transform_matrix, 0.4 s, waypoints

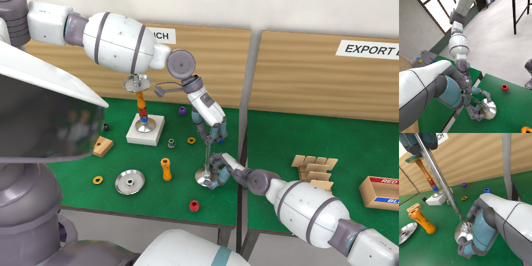R 606 -21 21, -28 72 -64, 93 36 0, 38, tips 22 18 143, 22 97 145, 9 54 93. L 604 -21 232, 2 -1 -100, 22 98 0, 1, tips 21 -46 153, 34 -66 154, 9 -70 154. Base. Camera 56 -215 865, 64 26 -73, 39 -92 1
right matrix: -0.228 0.933 -0.279 0.606 0.597 0.360 0.717 -0.021 0.769 -0.003 -0.639 0.021; gripper: 0.038; thumb: 0.022 0.018 0.143; index: 0.022 0.097 0.145; middle: 0.009 0.054 0.093
left matrix: -0.975 0.220 0.021 0.604 0.220 0.975 -0.005 -0.021 -0.022 -0.001 -1.000 0.232; gripper: 0.001; thumb: 0.021 -0.046 0.153; index: 0.034 -0.066 0.154; middle: 0.009 -0.070 0.154
base: 0.000 0.000 0.000

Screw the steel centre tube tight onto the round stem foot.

right matrix: -0.225 0.931 -0.286 0.604 0.599 0.364 0.713 -0.021 0.768 -0.011 -0.640 0.012; gripper: 0.023; thumb: 0.016 0.021 0.141; index: 0.021 0.094 0.144; middle: 0.009 0.054 0.094
left matrix: -0.536 0.844 0.007 0.605 0.844 0.536 0.003 -0.021 -0.002 0.008 -1.000 0.230; gripper: 0.000; thumb: 0.019 -0.056 0.149; index: 0.033 -0.064 0.154; middle: 0.009 -0.065 0.152
